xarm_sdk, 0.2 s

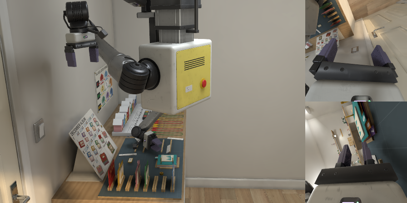R 308 -237 69, -96 13 -24, 23 -7 -97, 32. L 140 391 671, -3 -1 -100, -1 100 -1, 94. Base. Camera -829 1178 855, 61 -74 -27, -78 -63 -3
right.set_servo_cartesian([308.1, -236.9, 68.6, -103.8, 2.3, 81.7])
right.set_gripper_position(286)
left.set_servo_cartesian([139.9, 390.8, 671.2, -179.2, -1.7, -179.6])
left.set_gripper_position(850)
base.move(0.0, 0.0, 0.0)

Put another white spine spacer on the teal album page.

right.set_servo_cartesian([325.0, -227.4, 74.4, -107.9, -7.3, 94.8])
right.set_gripper_position(340)
left.set_servo_cartesian([139.6, 390.7, 671.1, -179.2, -1.7, -179.6])
base.move(0.1, 0.0, 0.0)
